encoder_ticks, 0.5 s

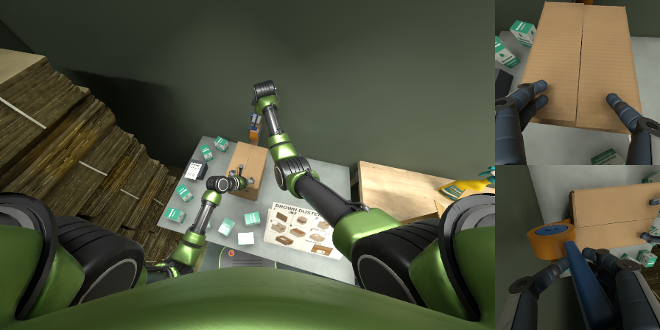R joints -15 43 67 -10 -76 -147, 732 -42 391, -7 18 -98, -96 25 11, 17, tips 0 -18 144, 12 15 146, -12 16 146. L joints -19 -12 107 40 -62 69, 493 28 238, 64 -12 -76, -26 -96 -7, 84, tips 0 51 146, 12 -50 147, -12 -50 146. Torso joints 832. Base. Head 0 60. Camera 100 0 1041, 50 0 -87, 0 -100 0
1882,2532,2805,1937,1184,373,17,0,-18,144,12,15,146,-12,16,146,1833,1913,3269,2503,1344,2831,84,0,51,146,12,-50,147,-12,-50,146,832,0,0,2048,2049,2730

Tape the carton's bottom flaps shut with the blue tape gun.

1875,2517,2868,1933,1136,378,2,0,4,135,12,-3,138,-12,-1,139,1830,1915,3255,2498,1350,2829,91,0,56,146,12,-51,147,-12,-55,147,832,0,0,2048,2049,2729
